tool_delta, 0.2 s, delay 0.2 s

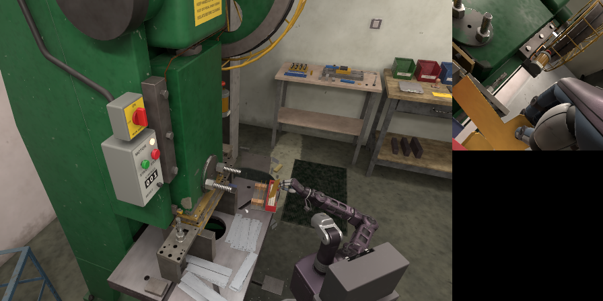R 280 1020 1141, -89 31 35, -30 -95 7, 0, tips 13 36 103, 19 44 105, 5 41 105, -8 35 47, -18 35 43. Base. Camera 1866, 0 57 82, 100 0 0

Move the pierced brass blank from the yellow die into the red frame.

R501501502t502530482i496482490m498483488r500500500l501499501 B500500500
